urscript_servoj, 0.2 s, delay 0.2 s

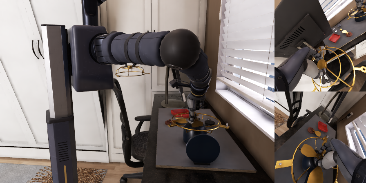R joints 98 81 -120 120 96 -35 -26, 449 -279 137, 0 0 -100, 56 83 0, 15, tips 15 26 124, 15 68 125, 7 44 67, -10 41 60, -22 40 55. L joints 89 99 -70 135 97 -66 9, 404 321 325, 0 0 -100, -87 49 1, 33, tips 15 -24 124, 23 -71 126, 7 -72 125, -10 -43 56, -22 -42 51. Torso joints 712. Base. Camera -117 -932 454, 41 89 -23, 91 -42 -2
servoj([1.7145, 1.4095, -2.0890, 2.0908, 1.6681, -0.6064, -0.4545]) # right
rq_move(215) # right
set_thumb([0.015, 0.026, 0.124]) # right
set_index([0.015, 0.068, 0.125]) # right
set_middle([0.007, 0.044, 0.067]) # right
set_ring([-0.010, 0.041, 0.060]) # right
set_little([-0.022, 0.040, 0.055]) # right
servoj([1.5538, 1.7227, -1.2293, 2.3522, 1.6981, -1.1432, 0.1488]) # left
rq_move(167) # left
set_thumb([0.015, -0.024, 0.124]) # left
set_index([0.023, -0.071, 0.126]) # left
set_middle([0.007, -0.072, 0.125]) # left
set_ring([-0.010, -0.043, 0.056]) # left
set_little([-0.022, -0.042, 0.051]) # left
set_torso([0.712])
set_base([0.000, 0.000, 0.0000])

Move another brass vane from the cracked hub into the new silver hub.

servoj([1.7193, 1.4133, -2.0852, 2.0954, 1.6675, -0.6143, -0.4506]) # right
rq_move(214) # right
set_middle([0.006, 0.044, 0.072]) # right
set_ring([-0.010, 0.042, 0.064]) # right
set_little([-0.021, 0.039, 0.059]) # right
servoj([1.5545, 1.7225, -1.2282, 2.3530, 1.6985, -1.1442, 0.1499]) # left
rq_move(207) # left
set_thumb([0.018, -0.043, 0.119]) # left
set_index([0.024, -0.062, 0.123]) # left
set_middle([0.005, -0.062, 0.121]) # left
set_little([-0.021, -0.042, 0.051]) # left
set_base([0.000, 0.000, -0.0003])
